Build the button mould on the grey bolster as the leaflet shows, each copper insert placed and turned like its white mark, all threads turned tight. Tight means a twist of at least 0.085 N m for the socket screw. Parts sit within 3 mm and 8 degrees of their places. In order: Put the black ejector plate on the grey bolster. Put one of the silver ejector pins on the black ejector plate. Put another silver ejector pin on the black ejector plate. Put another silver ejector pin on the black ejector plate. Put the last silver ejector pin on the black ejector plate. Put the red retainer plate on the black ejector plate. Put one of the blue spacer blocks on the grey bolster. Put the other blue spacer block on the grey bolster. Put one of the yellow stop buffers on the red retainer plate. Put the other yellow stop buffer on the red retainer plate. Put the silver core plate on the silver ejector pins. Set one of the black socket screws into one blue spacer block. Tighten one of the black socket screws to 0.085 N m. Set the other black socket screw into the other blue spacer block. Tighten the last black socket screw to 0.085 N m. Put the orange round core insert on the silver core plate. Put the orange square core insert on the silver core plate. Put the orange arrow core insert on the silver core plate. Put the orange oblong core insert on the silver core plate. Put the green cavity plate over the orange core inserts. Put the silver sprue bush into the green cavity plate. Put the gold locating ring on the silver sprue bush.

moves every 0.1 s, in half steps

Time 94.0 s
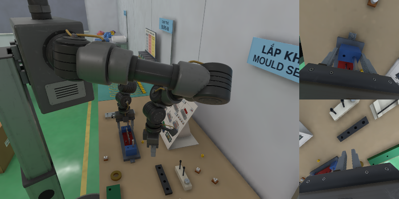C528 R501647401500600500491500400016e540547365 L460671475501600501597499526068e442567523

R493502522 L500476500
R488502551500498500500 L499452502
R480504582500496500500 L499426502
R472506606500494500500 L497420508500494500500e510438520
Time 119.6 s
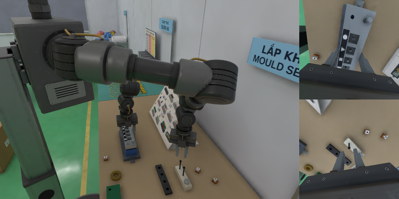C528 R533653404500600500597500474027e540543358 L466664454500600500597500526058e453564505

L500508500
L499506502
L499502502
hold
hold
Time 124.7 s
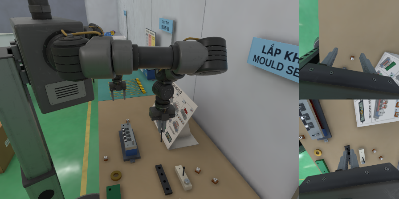C528 R509634427500600500594500533009e541533383 L441647532500600500597500526068e403540562

R407500586500438500500
R406500585500438500500e459506634
R407500583499438502500e451502628
R408500586502436501500e440504622
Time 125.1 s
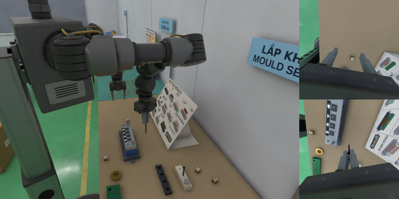C528 R489634445500600499570500571009e533534410 L441647532500600500597500526068e403540562

R408500586502436501500e433504615
R408498586502436501500
R410500583500438500500
R411500581500440500500
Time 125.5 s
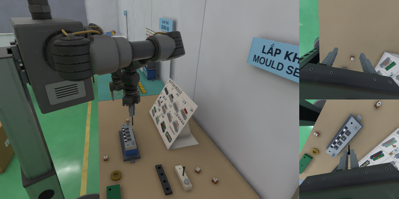C528 R470634462500600499531501595009e517535433 L441647532500600500597500526068e403540562

R420500573500446500500
R434506560502454501500
R455526541502468501500
R476542522502482501500
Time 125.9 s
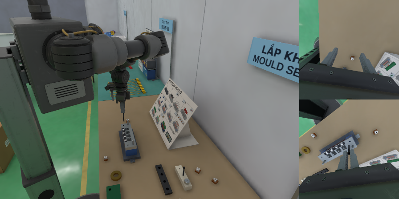C528 R457638474500600499502501600009e503537446 L441647532500600500597500526068e403540562

R491542509502492501500
R499532502e496530499
R500516500e500520497
R500506500e497510500
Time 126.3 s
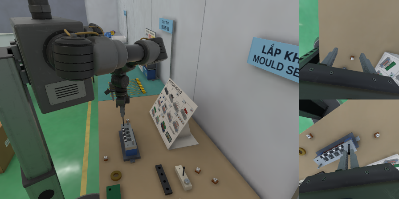C528 R457643475499600500500500600009e501543447 L441647532500600500597500526068e403540562

Re500502500
hold
hold
R501500498501500498500
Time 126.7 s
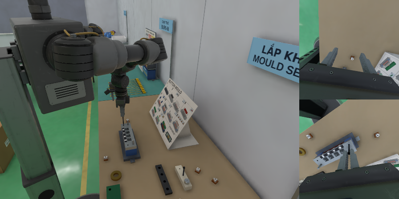C528 R457643475500600500500500600009e501543447 L441647532500600500597500526068e403540562

R500504497
R498506499501500498500
R498510499
R500510500
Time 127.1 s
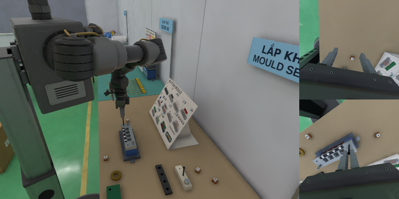C528 R456645474501600501500499600009e501544447 L441647532500600500597500526068e403540562

R500512500
R500510500
R500512500
R500512500
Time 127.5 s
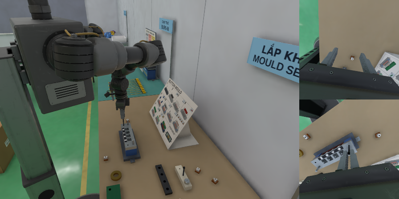C528 R457648474501600501500499600009e500546447 L441647532500600500597500526068e403540562

R498512499e502520494
R498510499e504524491
R501510498e504524491
R501510498e503520492
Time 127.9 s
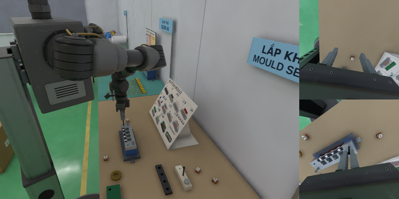C528 R457650474500600501500499600009e501550445 L441647532500600500597500526068e403540562

R500512500
R500512500
R500512500
R500510500
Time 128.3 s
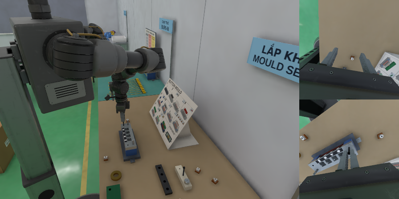C528 R457652474501600501500499600009e500553445 L441647532500600500597500526068e403540562

R498510499
R498510499
R500512500
R500512500
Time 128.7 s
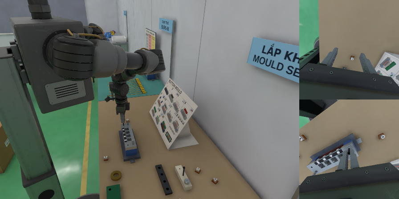C528 R456655474501600501500499600009e500555445 L441647532500600500597500526068e403540562

R500510500
R501510498
R501510498
R498512499
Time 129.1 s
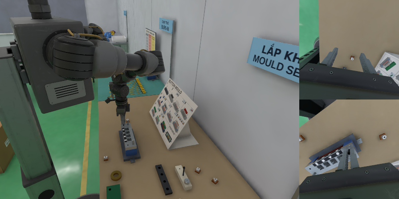C528 R457657474501600501500499600009e499556444 L441647532500600500597500526068e403540562

R498512499
R500510500
R500510500e499516494
R500508500e500518493
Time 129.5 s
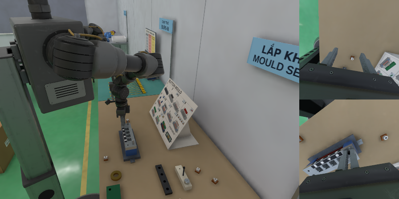C528 R456659474501600501500499600009e499559444 L441647532500600500597500526068e403540562

hold
hold
R501502498501528498500
R501502498500560500500
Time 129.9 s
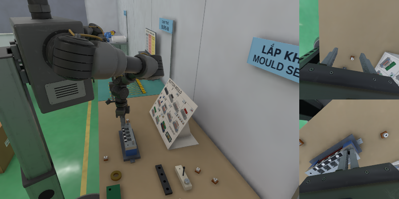C528 R456659474501600501513499599008e499560443 L441647532500600500597500526068e403540562

R501502498502588501500
R501502498502604501500
R501502498502614501500
R500502497502618501500e500516493
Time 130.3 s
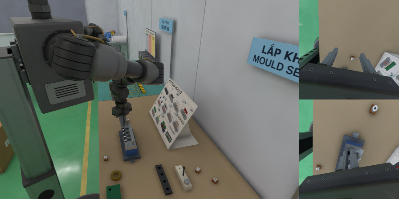C528 R456659474501600501577498563008e500566440 L441647532500600500597500526068e403540562

R500502497500616500500e500506497
R500502497499618502500e499500502
R500502497500618503500e500500500
R500502497502618501500e500500500
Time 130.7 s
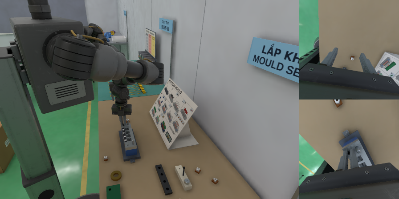C528 R456660474501600501599499485008e500567440 L441647532500600500597500526068e403540562

R500502497502618501500e498504499
R500502497499618502500e498506499
R500502497499616502500e499500502
R500502497500616503500e498504499
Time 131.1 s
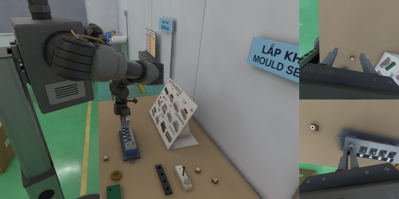C528 R456660474501600501554500416008e500567440 L441647532500600500597500526068e403540562

R498502499502616501500e499498502
R498502499502616501500e497502500
R498502499502618501500e499500502
R498502499500618503500e500506497
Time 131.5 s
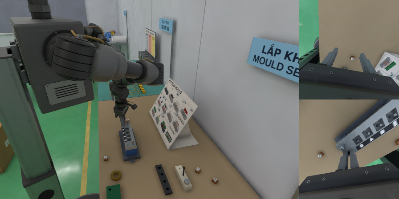C528 R456660474501600501473502404008e500567440 L441647532500600500597500526068e403540562

R498502499500616503500e498504499
R498502499500616503500e499500502
R498502499502616501500e500502500
R498502499502616501500e499500502
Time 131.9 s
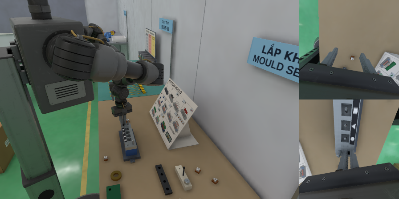C528 R456660474501600501411502455008e500567440 L441647532500600500597500526068e403540562

R498502499500618503500e500506497
R498502499500614503500e500506497
R500502500502596501500e500504497
R500502500502576501500
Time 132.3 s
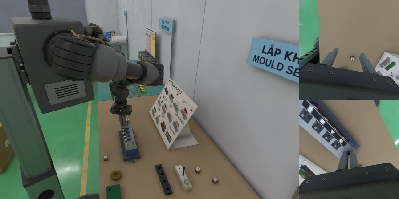C528 R456660474501600501404501528008e500568439 L441647532500600500597500526068e403540562

R500502500500544500500
hold
hold
hold
R500502500500500500510
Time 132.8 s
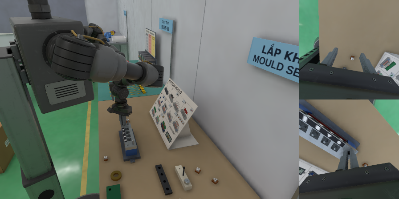C528 R456660474501600501409501541008e499569439 L441647532500600500597500526068e403540562

R500502500500500500509
hold
hold
R500500500500484500500
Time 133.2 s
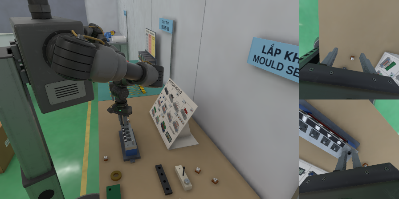C528 R456660474501600501408501540017e499569439 L441647532500600500597500526068e403540562

R500498500500458500500
R500498500500428500500e502476511
R500500500498404499500
R498500499498390499500
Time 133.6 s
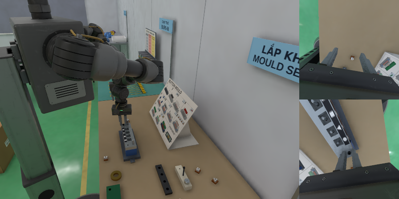C528 R456660474501600501401501485017e499565441 L441647532500600500597500526068e403540562

R498500499498384499500e496464519
R500498500500382500500e499476512
R500498500500382500500
R501500498498384499500e500500500
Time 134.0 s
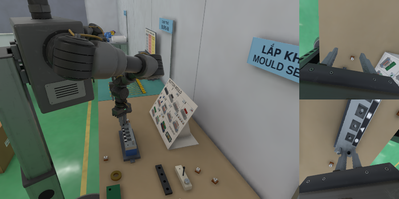C528 R456660474501600501446502416017e499560443 L441647532500600500597500526068e403540562

R501500498498384499500e500502500
R500500500498384499500e500502500
R500500500498382499500e500500500
R500500500498382499500e500498500
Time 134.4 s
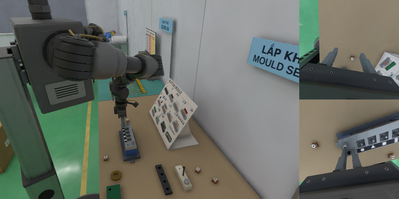C528 R456660474501600500528500404017e499560444 L441647532500600500597500526068e403540562

R500500500500384500500e501502498
R500500500500384500500e501502498
R500500497498384499500e500500500
R500500500500382497500e500500500
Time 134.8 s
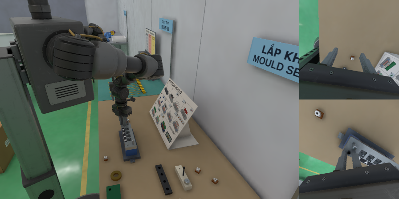C528 R456660474501600500590499456017e499560444 L441647532500600500597500526068e403540562

R500500500501384498500e499496502
R500500500500382500500e501500498
R500498500498384499500e502504497
R500500500498384499500e500502500
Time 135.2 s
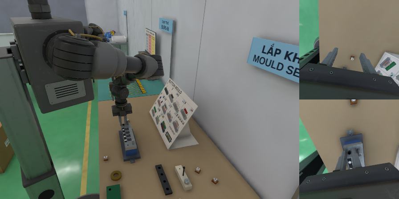C528 R456660474501600501592499539017e499560443 L441647532500600500597500526068e403540562

R500500500498384499500e501500498
R500500500500384500500e499498502
R500500500500384500500e501502498
R500500500498384499500e500500500
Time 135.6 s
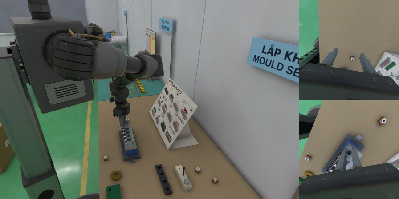C528 R456660474501600501533499594017e499560443 L441647532500600500597500526068e403540562

R501500498498384499500e499498502
R500500500498392499500
R500498500500412500500
R498498499500440500483
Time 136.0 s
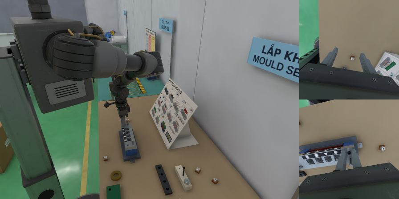C528 R457660474501600501463499593017e498558445 L441647532500600500597500526068e403540562

R501500498500472500500
hold
R501500498500500500500
hold
hold
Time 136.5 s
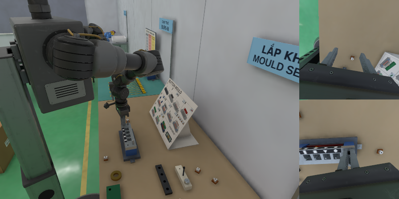C528 R456660474501600501457499590009e498556445 L441647532500600500597500526068e403540562

R501500498500516500500
R501500498500542500500
R500500500500574500500
R501500498502598501500
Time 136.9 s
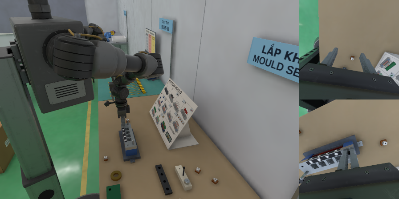C528 R456660474501600501493499600009e499559444 L441647532500600500597500526068e403540562

R501500498502612501500
R501500498502618501500
R501500498502620501500
R500500497502618501500e501522488
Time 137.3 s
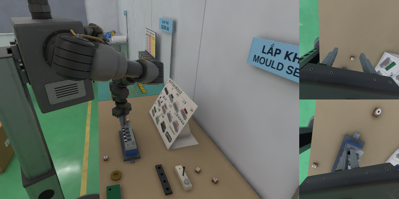C528 R456660474501600501571498571009e500566440 L441647532500600500597500526068e403540562

R500500497500618503500e498512496
R500500497499618502500e499498502
R500500497499618502500e499500502
R500500497500618500500e499498502
